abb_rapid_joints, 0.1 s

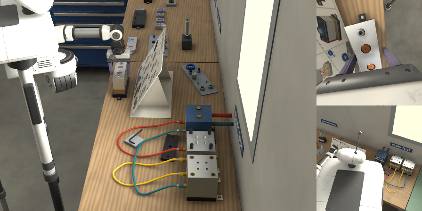R joints -103 93 87 122 86 91 91, 544 271 96, 0 0 -100, -94 35 0, 76. Torso joints 663. Base. Camera 157 -1522 1230, 25 77 -59, 95 -32 -1
MoveAbsJ [-103.1,92.5,87.3,122.5,86.4,91.0,91.3], vmax, fine, tool0;
g_MoveTo 75.9;
Set_torso [663.3];
Set_base [0.0,0.0,0.0];

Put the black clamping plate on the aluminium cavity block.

MoveAbsJ [-103.1,92.8,86.8,122.4,85.8,91.3,91.3], vmax, fine, tool0;
Set_base [-0.1,0.0,0.0];
